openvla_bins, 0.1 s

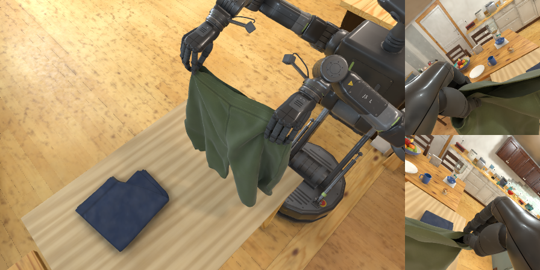R -27 -203 900, -25 70 67, -69 35 -63, 0, tips 16 37 124, 22 51 126, 4 47 126, -12 47 122, -27 49 110. L 188 0 805, -29 68 67, 63 -39 67, 0, tips 16 -40 125, 21 -54 126, 3 -49 126, -12 -47 121, -28 -49 109. Base. Camera 1965, -1 -53 -85

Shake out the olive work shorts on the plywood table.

127 127 129 127 127 127 0 128 128 128 128 128 128 128 128 128 128 128 128 128 128 128 128 128 129 126 133 128 0 128 128 128 128 128 128 128 128 128 128 128 128 128 128 128 128 128 128
